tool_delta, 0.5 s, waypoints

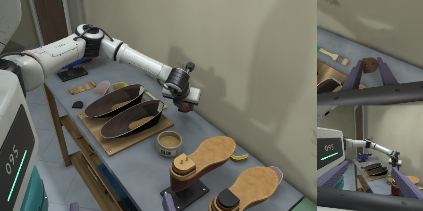R -38 369 222, -23 7 97, 97 13 22, 128. L 132 652 849, 22 81 55, 94 -1 -35, 44. Camera 1522, 2 61 79, 100 -4 0

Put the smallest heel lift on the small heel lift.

R500500500 L481543406461503553490
